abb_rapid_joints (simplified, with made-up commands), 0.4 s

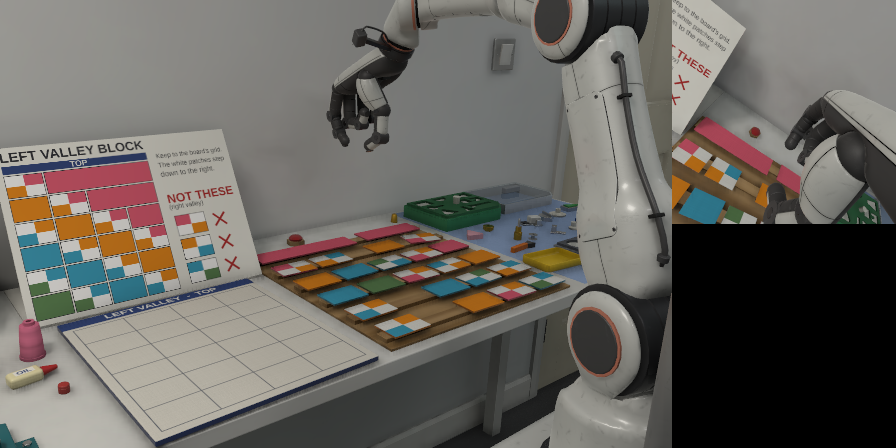R joints 17 17 76 -6 62 -36, 716 -149 246, -2 -1 -100, 100 -3 -2, 34, tips 22 29 161, 22 105 163, 9 62 105, -14 57 94, -31 56 85. Torso joints 373. Base. Camera -243 666 479, 75 -60 -30, -62 -78 2
MoveAbsJ [17.3,16.8,76.0,-5.9,61.9,-36.1], v10, fine, tool0;
g_MoveTo 33.6;
Set_thumb [21.9,28.5,160.9];
Set_index [22.2,104.9,162.6];
Set_middle [8.7,61.9,105.5];
Set_ring [-14.3,57.0,93.6];
Set_little [-30.6,55.7,85.0];
Set_torso [373.3];
Set_base [0.0,0.0,0.0];

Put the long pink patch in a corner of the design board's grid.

MoveAbsJ [13.4,25.6,75.1,-4.4,51.4,-29.3], v300, fine, tool0;
Set_thumb [21.9,28.6,160.6];
Set_middle [9.2,61.9,105.5];
Set_ring [-14.4,56.9,94.0];
Set_little [-30.1,55.3,85.0];
Set_base [0.0,0.1,0.0];
